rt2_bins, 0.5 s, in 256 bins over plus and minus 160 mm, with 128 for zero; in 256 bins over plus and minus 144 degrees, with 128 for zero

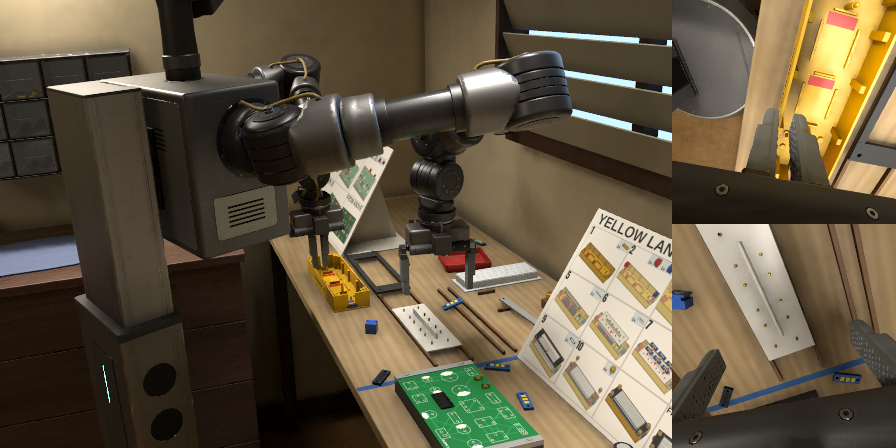R 369 -301 881, 0 0 -100, 84 -55 0, 110. L 335 21 849, 1 -1 -100, 92 -39 1, 11. Base. Camera -503 -1122 1415, 58 75 -32, 78 -63 -6

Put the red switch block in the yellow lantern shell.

0 128 128 128 128 128 128 0 128 129 137 128 128 128 228 128 128 128
